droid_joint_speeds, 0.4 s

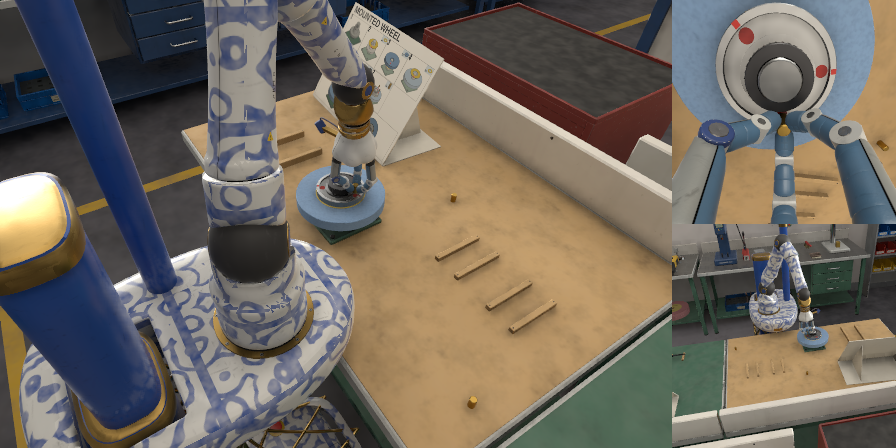R joints -61 19 -31 129 20 30 28, 373 205 117, 10 6 -99, 97 -22 8, 6, tips 0 -12 146, 10 5 146, -9 6 146. Torso joints 589. Base. Camera -72 -432 759, 38 61 -70, 85 -53 0

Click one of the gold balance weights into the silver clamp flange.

[0.12, 0.04, 0.09, 0.02, 0.14, -0.05, -0.16, 0.94, 0.000, 0.000, 0.000, 0.000, 0.000, 0.000, 0.000, 0.000, 0.000, 0.000, 0.000, 0.000, 0.000]
